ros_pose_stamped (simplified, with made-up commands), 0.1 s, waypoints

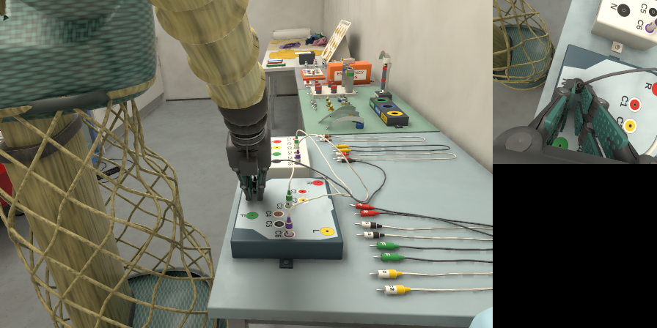R 376 -277 67, 9 36 -93, 97 -24 0, 11. Base. Camera 290 -896 424, 10 90 -43, 99 -15 -7
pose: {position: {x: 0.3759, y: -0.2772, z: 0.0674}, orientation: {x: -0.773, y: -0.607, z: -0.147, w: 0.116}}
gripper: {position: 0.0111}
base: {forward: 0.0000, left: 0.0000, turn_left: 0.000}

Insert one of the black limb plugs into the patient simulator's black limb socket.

pose: {position: {x: 0.3763, y: -0.2791, z: 0.0672}, orientation: {x: -0.773, y: -0.606, z: -0.148, w: 0.116}}
gripper: {position: 0.0213}
base: {forward: 0.0003, left: 0.0000, turn_left: 0.000}
